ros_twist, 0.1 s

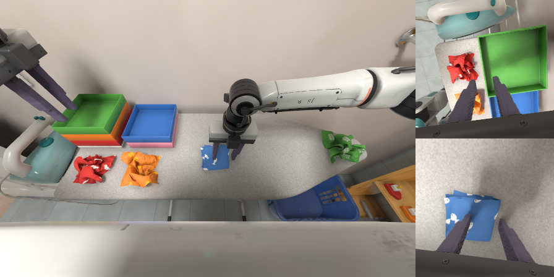R 381 -59 894, 0 7 -100, 0 -100 -7, 58. L 420 390 1078, 0 0 -100, 100 -1 0, 36. Base. Head 0 55. Camera 142 0 1344, 57 0 -82, 0 -100 0

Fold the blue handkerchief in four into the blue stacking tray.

right_twist: {linear: {x: 0.000, y: 0.005, z: 0.000}, angular: {x: 0.00, y: -0.01, z: 0.04}}
right_gripper: {position: 0.058}
left_twist: {linear: {x: 0.000, y: 0.000, z: 0.000}, angular: {x: 0.00, y: 0.00, z: 0.00}}
left_gripper: {position: 0.036}
cmd_vel: {linear: {x: 0.000, y: 0.000}, angular: {z: 0.00}}
head: {pan: 0.00, tilt: 0.00}
